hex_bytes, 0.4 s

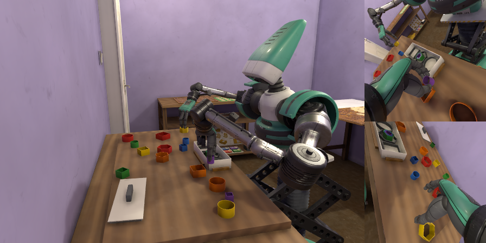R 27 365 1388, -1 100 0, -59 -1 -81, 84, tips 15 -3 124, 24 96 126, 6 96 125, -10 41 66, -22 39 60. L 97 362 897, 1 100 -1, -22 -1 -98, 20, tips 15 -28 124, 24 -63 125, 7 -63 125, -10 -43 56, -22 -42 51. Base. Camera 1282, -1 24 97, 100 3 0

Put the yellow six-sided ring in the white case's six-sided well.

4FF59D8297FE804A6E2078008008008008008008008008008008008008008008008994848047F080A91FF15800800800800800800800800800800800800800800800800800800
